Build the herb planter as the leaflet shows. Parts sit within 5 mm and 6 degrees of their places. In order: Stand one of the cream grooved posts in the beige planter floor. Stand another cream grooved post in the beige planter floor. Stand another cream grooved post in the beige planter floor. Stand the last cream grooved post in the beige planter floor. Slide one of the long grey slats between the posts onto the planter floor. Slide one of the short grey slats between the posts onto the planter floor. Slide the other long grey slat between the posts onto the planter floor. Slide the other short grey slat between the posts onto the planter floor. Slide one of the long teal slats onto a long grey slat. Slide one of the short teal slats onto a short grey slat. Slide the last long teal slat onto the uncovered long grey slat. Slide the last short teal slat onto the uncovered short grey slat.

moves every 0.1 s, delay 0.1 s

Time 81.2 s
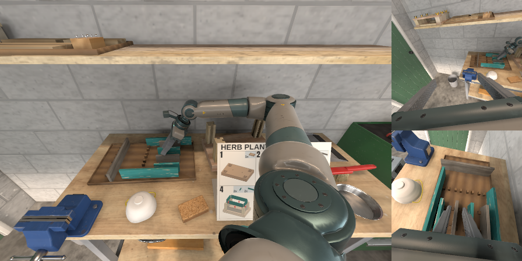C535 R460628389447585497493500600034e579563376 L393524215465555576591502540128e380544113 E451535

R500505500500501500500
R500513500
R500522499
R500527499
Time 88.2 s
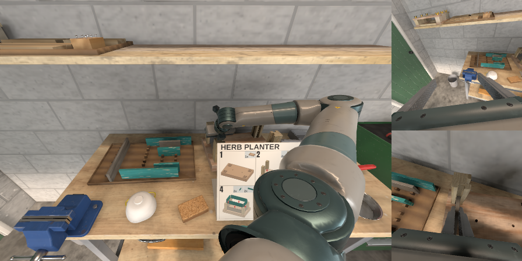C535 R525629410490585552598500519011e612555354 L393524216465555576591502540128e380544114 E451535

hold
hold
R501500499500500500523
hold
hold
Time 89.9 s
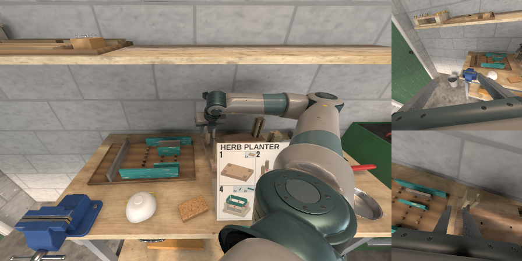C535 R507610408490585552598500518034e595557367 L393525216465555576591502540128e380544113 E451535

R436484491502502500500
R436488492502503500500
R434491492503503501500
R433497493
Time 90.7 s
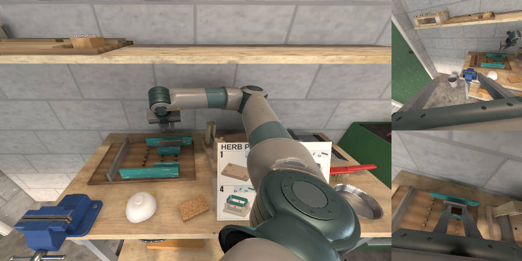C535 R460606403494582556599499512034e544558384 L393524215465555576591502540128e381544114 E451535

R435513498503502501500
R437516500502502501500
R437518501502502501500
R438520502502502501500
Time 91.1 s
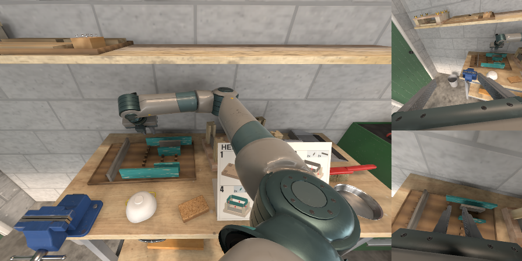C535 R437611403496581558600499509034e520560383 L394524215465555576591502540128e381544114 E451535

R438522502503502501500
R439524503503502501500
R441525504
R448525505502501501500
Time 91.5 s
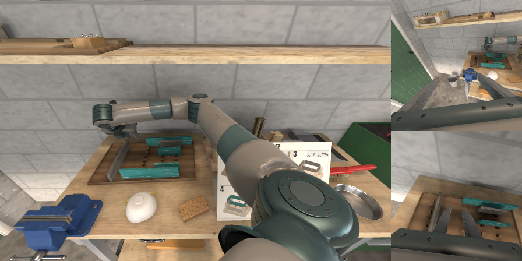C535 R414619404498580561600499506034e498565376 L394524215465555576591502540128e381544113 E451535

R458523504
R471520504
R486517502
R496512502
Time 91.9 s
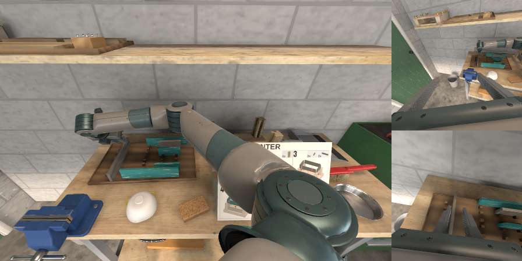C535 R400627405498579561600499504034e486569370 L394524215465555576591502540128e381544114 E451535

hold
R501501501
hold
hold
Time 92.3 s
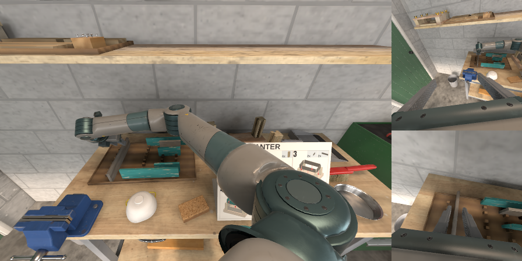C535 R399630405497579562600499505034e486570370 L394524215465555576591502540128e381544114 E451535

hold
hold
R503500500
hold
hold
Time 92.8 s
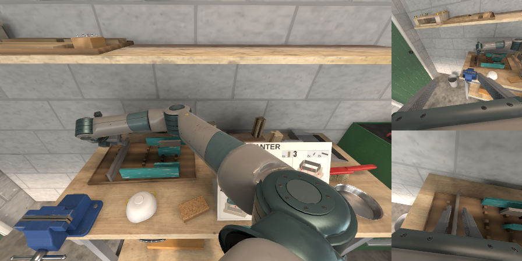C535 R399630405497579562600500505034e486571370 L394524215465555576591502540128e381544114 E451535

R502499501
hold
hold
R502505500
R502513500499500501500
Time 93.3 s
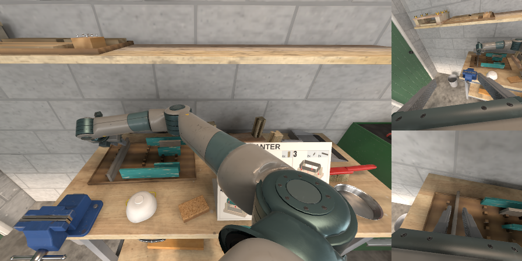C535 R399630405497579562600500505034e486571370 L394524215465555576591502540128e381544114 E451535

R502522500
R502527500
R501524500
R501517500e497506497
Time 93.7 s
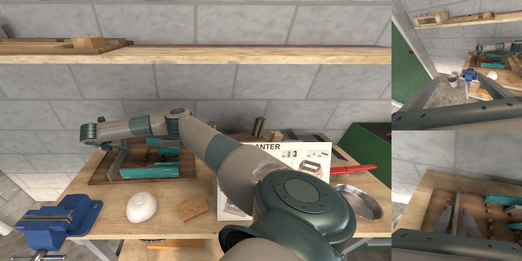C535 R400639405497579561600500505034e486575369 L394524215465555576591502540128e381544114 E451535

R501508500
hold
hold
hold
R502499500500500500466
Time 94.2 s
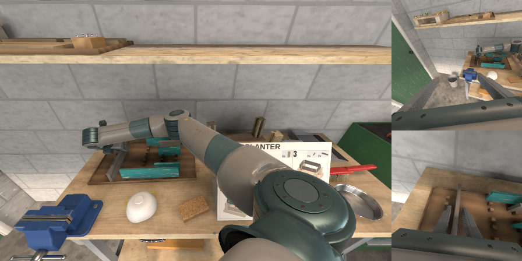C535 R399641405497579561600500505034e486576369 L394524215465555576591502540128e381544114 E451535

hold
hold
R501499500
R501498500
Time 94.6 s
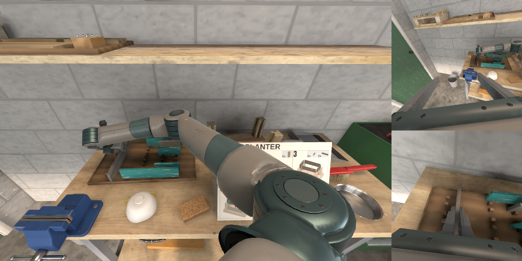C535 R400641405497579561600500505011e486576369 L394524215465555576591502540128e381544114 E451535

R501492500
R501483500
R503470501
R505459502
R512448506500499500500
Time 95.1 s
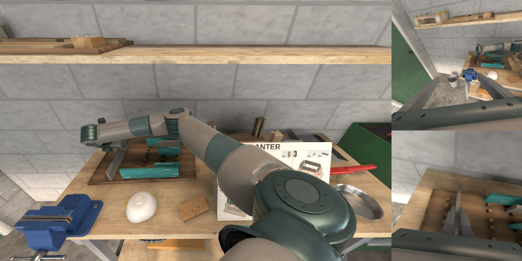C535 R400635406497579561600500505011e487571370 L394524215465555576591502540128e381544113 E451535

R520443511500497500500
R529443515500493500500
R536447517500490500500
R543453519500485500500
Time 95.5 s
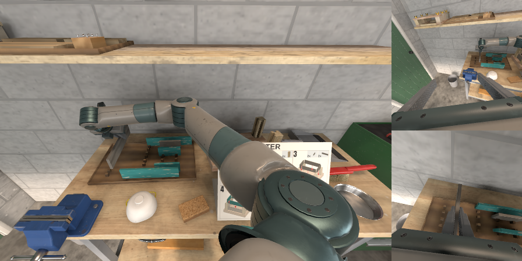C535 R407616409493579561599500511011e499561377 L394524215465555576592502540128e381544114 E451535

R548460518499481500500
R552467518499478500500
R556474516499477500500
R558480515500477500500e585493507
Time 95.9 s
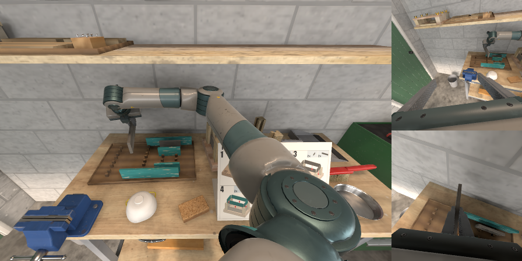C535 R423602416479579558594500534011e526556383 L394524215465555576592502540128e381544113 E451535

R560484514500477500500e585495501
R561489513500477500500e586496494
R562492511499477500500
R562494510499477500500
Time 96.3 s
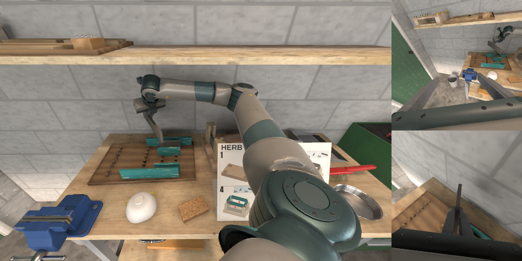C535 R444597421464579550581500559011e556554382 L394524215465555576592502540128e381544113 E451535

R562494509499477500500
R563496508500477500500
R563497506500477500500
R564498505500477500500
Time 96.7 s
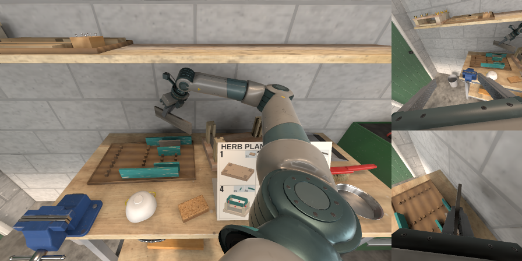C535 R466595424451579537561501579011e582555374 L393524215465555576592502540128e380544114 E451535

R564499505500477500500
R564499505500477500500
R564499503500476500500
R565498502500476500500
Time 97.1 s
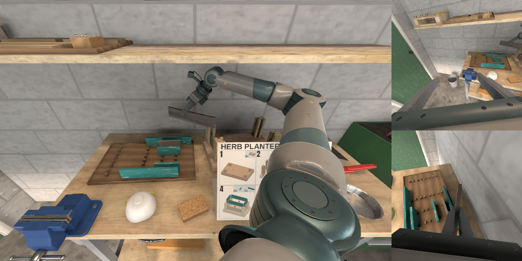C535 R488595426442579521536501593011e599555365 L393524216465555576592502540128e380544114 E451535

R565498501500476500500
R565498501501477500500
R565498501501477500500
R566497500500478500500
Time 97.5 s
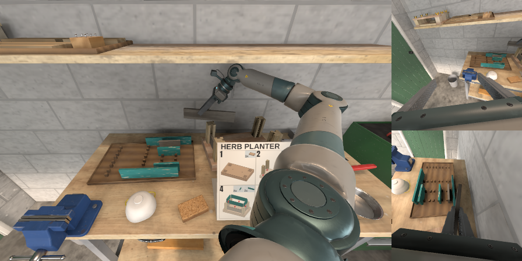C535 R511595427438578504508501600011e606554359 L393524216465555576592502540128e380544114 E451535

R566496500500480499500
R564496500500484499500
R560497500501489499500
R549500500500493499500
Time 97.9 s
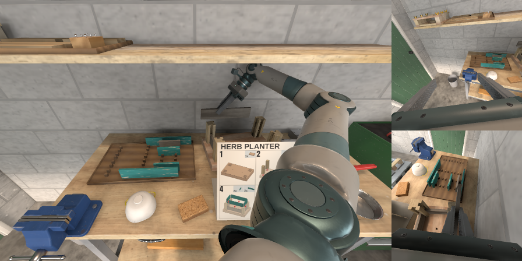C535 R534594428438578490485501599011e608554357 L393524216465555576592502540128e380544114 E451535

R537503500
R520507500
R509510499
R502508498
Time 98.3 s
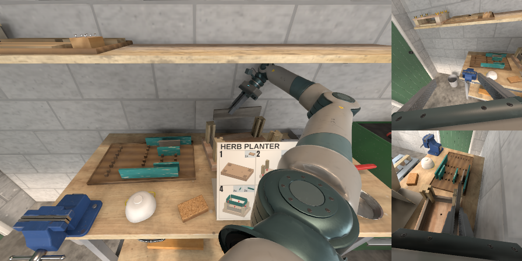C535 R546595429439578487481501598011e609554356 L393524216465555576591502540128e380544114 E451535

hold
hold
R500498499
hold
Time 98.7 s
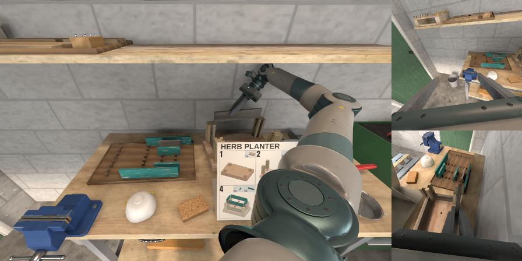C535 R547597428440579487481501598011e610554355 L393524216465555576591502540128e380544114 E451535

R500498499501500500500
R499499499
R497501498502500500500
R497504498
R499508498
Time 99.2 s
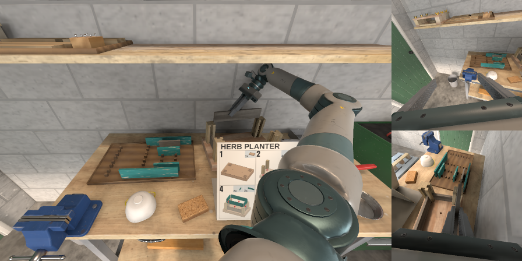C535 R546598428440579489481500598011e610554355 L393524216465555576591502540128e380544114 E451535

R500512499
R501518499
R500526499
R501533498
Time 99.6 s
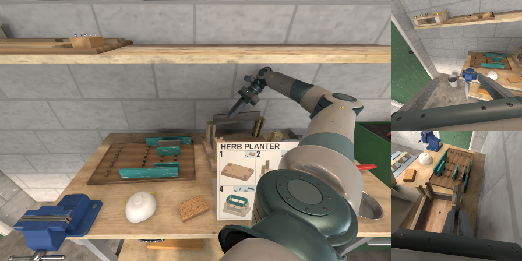C535 R546605429440579489481500598011e611554355 L393524216465555576591502540128e380544114 E451535

R501538498
R501541499
R500539499
R500536499
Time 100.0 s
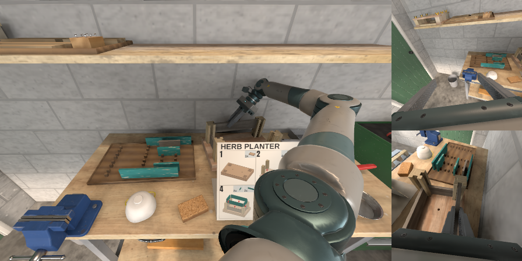C535 R546619428439579488481500598011e610555355 L393524216465555576591502540128e380544114 E451535

R501530499
R501524499
R500516498
R500510498
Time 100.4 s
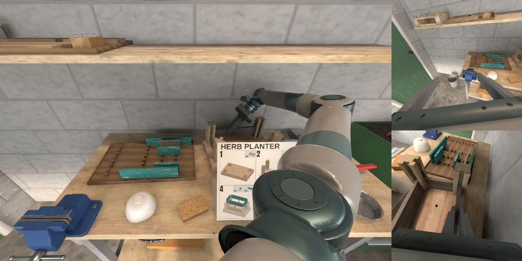C535 R546629428439579489481500598011e609556356 L393524216465555576591502540128e380544114 E451535

hold
hold
hold
R500499499
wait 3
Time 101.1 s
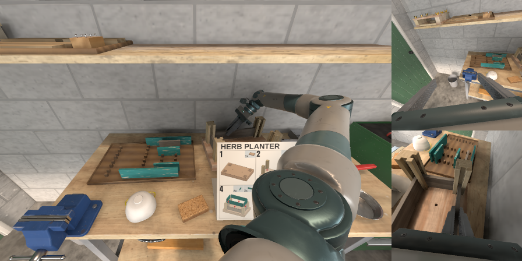C535 R546630428440579489481500598011e608556357 L393524216465555576591502540128e380544114 E451535

R500500499500500500513
hold
hold
hold
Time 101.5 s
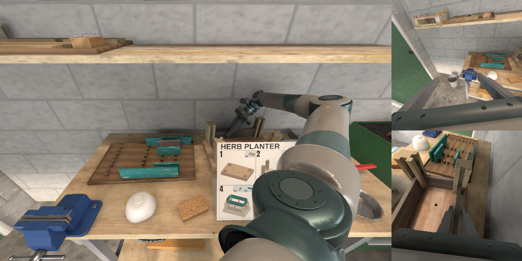C535 R546631428440579488481500598024e608556357 L393524216465555576591502540128e380544114 E451535

R500495499
R500488498
R500478498
R500468499
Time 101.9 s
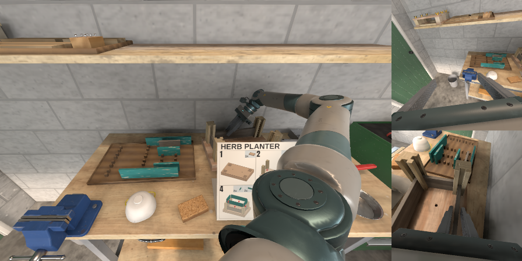C535 R546628428440579489481500598024e609555356 L393524216465555576591502540128e380544114 E451535

R495460500
R487455500
R475454500
R463456499
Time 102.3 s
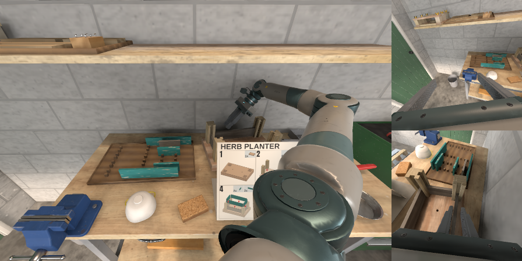C535 R542613429440579489481500598024e609554356 L393524216465555576591502540128e380544114 E451535

R452461498
R445468496501501499500
R441477493501502498500
R438485491501502497500
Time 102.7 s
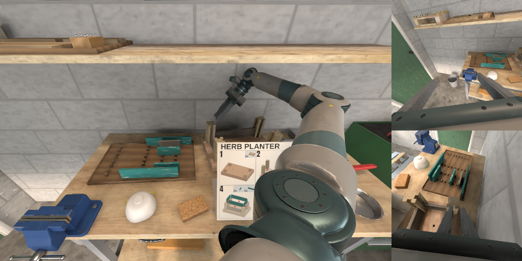C535 R524601428441580490482499598024e604555360 L393524216465555576591502540128e380544114 E451535

R437493490501503497500
R437500490501503497500
R438508489500503497500
R439513489500503497500
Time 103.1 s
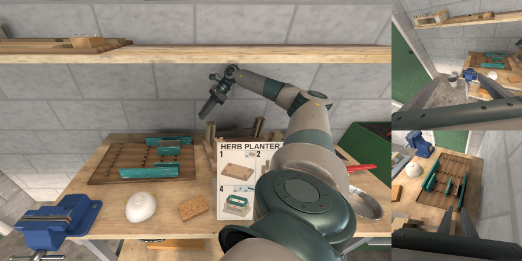C535 R501601425444583492485500599024e595556367 L393524216465555576591502540128e380544114 E451535

R440518489501503497500e468505519
R442522489501503497500e467506518
R443526489501504497500e464506518
R445530490500504497500e462509517
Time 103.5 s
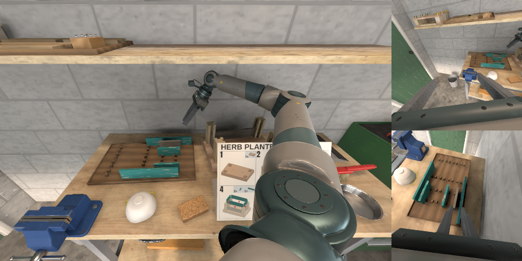C535 R480609421448585495489500599024e583559374 L393524215465555576591502540128e380544114 E451535

R447532491501503497500
R451535493501503497500
R458534494
R467530495500502499500
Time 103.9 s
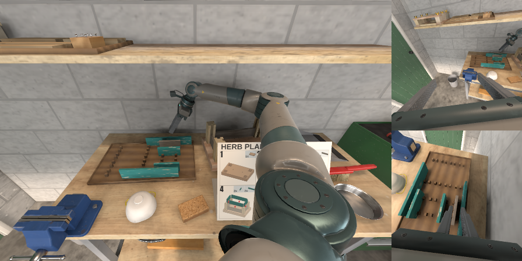C535 R462621419451587497493500600024e569563379 L393524215465555576591502540128e380544114 E451535

R479525497
R490519498
R497512499
hold
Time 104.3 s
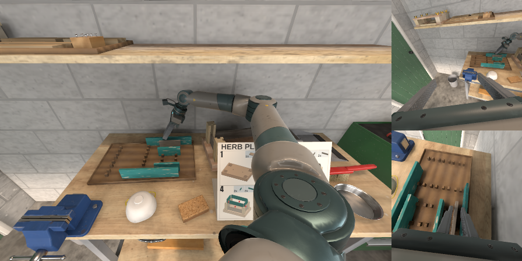C535 R457629418451587497494500600024e565566380 L394524215465555576591502540128e380544114 E451535

hold
R501499499
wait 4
R500499499
hold
hold
R501503498
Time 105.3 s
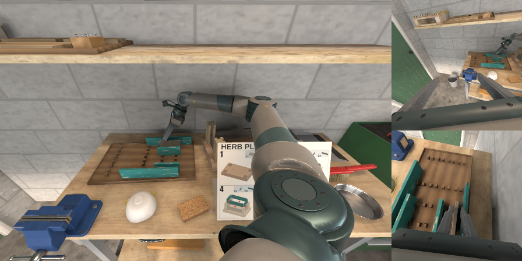C535 R456630418451587497494500600024e564566380 L393524215465555576591502540128e380544114 E451535

R501509498500500499500
R502515499
R501518499
R501519499
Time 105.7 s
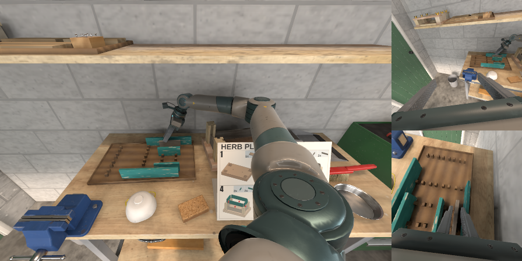C535 R457635418452588497494500600024e564568380 L393524215465555576591502540128e380544114 E451535

R500518499
R501515500
R501511500
R500506500
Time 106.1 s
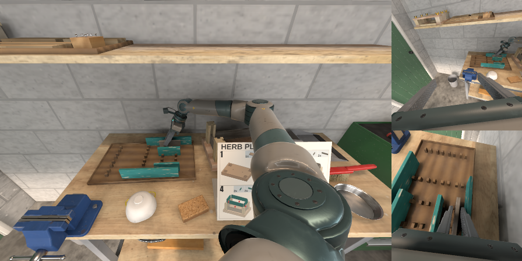C535 R457641418452588497494500600024e563570380 L393524215465555576591502540128e380544114 E451535

hold
hold
R501499499
hold
R501499499500500500476
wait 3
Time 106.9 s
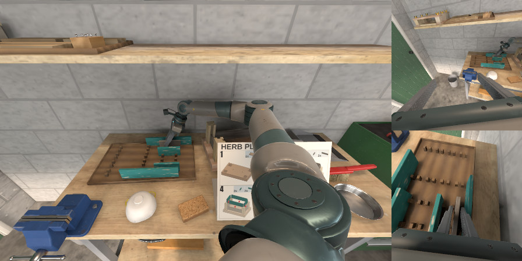C535 R456641418452588497494500600024e563570380 L393524215465555576591502540128e380544114 E451535

hold
hold
R501497499
R501492499
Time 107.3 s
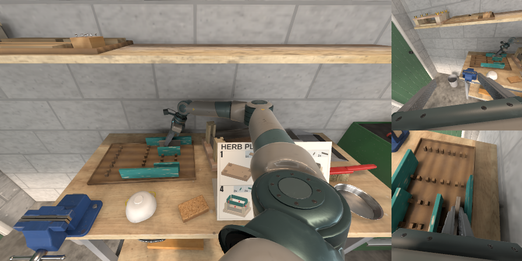C535 R456641418452588497494500600011e563570380 L393524215465555576591502540128e380544114 E451535

R501483499
R500467499
R501453499e501481502
R504445498
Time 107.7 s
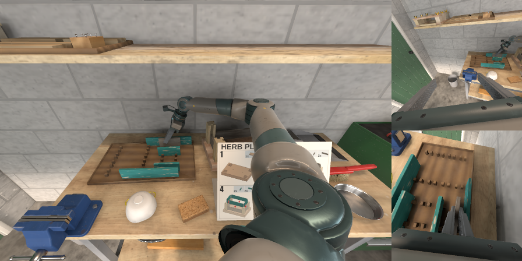C535 R456632418452588497494500600011e564567380 L393524215465555576591502540128e380544114 E451535

R511445496
R524449493
R537455489
R550465486
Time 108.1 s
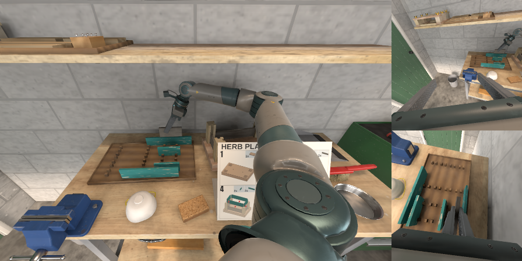C535 R464614416452588498494499600011e572560378 L394524215465555576591502540128e381544114 E451535

R558473484
R563481484499503500500
R564487485499508500500
R562491488499514500500
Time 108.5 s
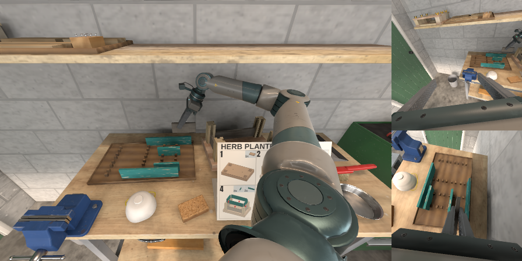C535 R484606411452588500498500600011e591557370 L393524215465555576591502540128e380544114 E451535

R559494490500518500500
R556496492500521500500
R555497493500522500500
R555498495500523500500e540494463
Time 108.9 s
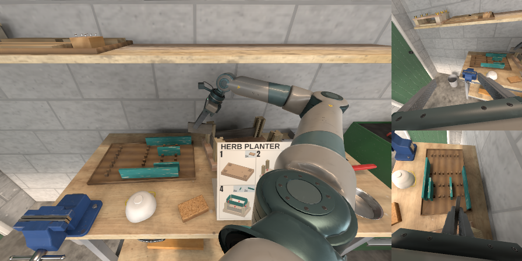C535 R505604408453587511522499597011e609554356 L393524216465555576591502540128e380544114 E451535

R555499496500523500500e537496462
R555500498500523500500
R556500499500523500500
R556499501500523499500
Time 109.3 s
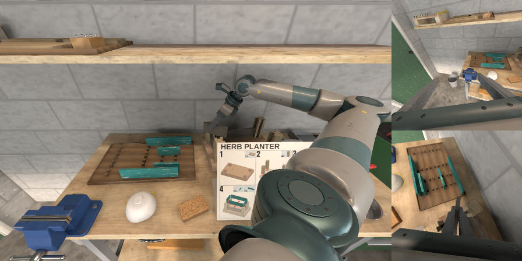C535 R524605408458587524549500587011e622552342 L393524216465555576592502540128e380544114 E451535

R556498502500523499500
R556498504500522499500
R557498505500522500500e520498466
R557497507500523500500
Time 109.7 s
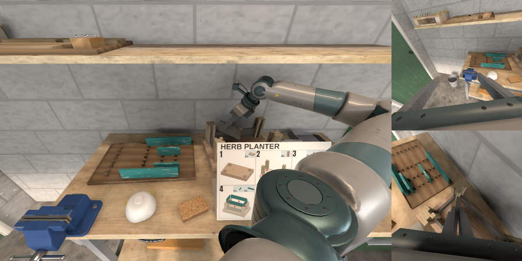C535 R544605409467588535571499570011e630550330 L393524216465555576591502540128e380544114 E451535

R557495509500523500500
R556494511500523500500
R555493513500523500500
R555492514500523499500e507497484
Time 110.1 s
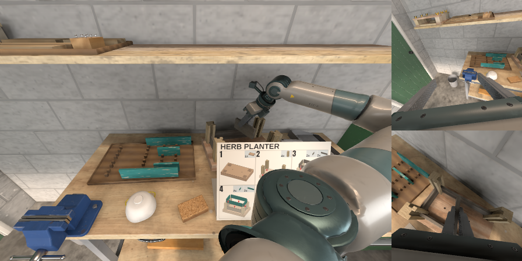C535 R564603413477587543588500547011e635549320 L393524216465555576591502540128e380544114 E451535

R555490516500523499500
R557488519500520499500
R558487521500517500500
R553488520501511500500e502498494
